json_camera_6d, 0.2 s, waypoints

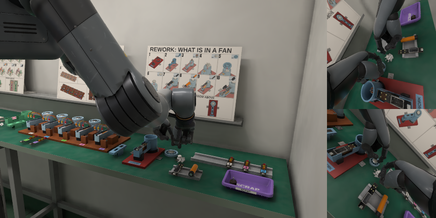R 61 152 857, -6 99 10, 23 -8 97, 0, tips 35 77 94, 30 110 121, 6 40 65, -13 38 60. L -24 130 936, -16 97 20, -95 -10 -31, 0, tips 35 -77 94, 29 -110 120, 6 -40 65, -13 -38 59. Base. Camera 418, 2 -97 -23
{"right": {"position": [0.061, 0.152, 0.857], "rotation": [-0.972, -0.079, 0.221, 0.227, -0.084, 0.970], "gripper": 0.000, "thumb": [0.035, 0.077, 0.094], "index": [0.030, 0.110, 0.121], "middle": [0.006, 0.040, 0.065], "ring": [-0.013, 0.038, 0.060]}, "left": {"position": [-0.024, 0.130, 0.936], "rotation": [0.281, 0.236, -0.930, -0.946, -0.097, -0.310], "gripper": 0.000, "thumb": [0.035, -0.077, 0.094], "index": [0.029, -0.110, 0.120], "middle": [0.006, -0.040, 0.065], "ring": [-0.013, -0.038, 0.059]}, "base": [0.000, 0.000, 0.000]}

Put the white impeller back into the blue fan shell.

{"right": {"position": [0.075, 0.169, 0.851], "rotation": [-0.970, -0.073, 0.231, 0.237, -0.086, 0.968], "gripper": 0.000, "thumb": [0.035, 0.076, 0.094], "index": [0.030, 0.111, 0.120], "middle": [0.006, 0.040, 0.065], "ring": [-0.013, 0.038, 0.060]}, "left": {"position": [-0.012, 0.147, 0.931], "rotation": [0.281, 0.234, -0.931, -0.947, -0.090, -0.308], "gripper": 0.000, "thumb": [0.035, -0.077, 0.094], "index": [0.030, -0.110, 0.120], "middle": [0.006, -0.041, 0.065], "ring": [-0.013, -0.038, 0.059]}, "base": [0.000, 0.000, 0.000]}
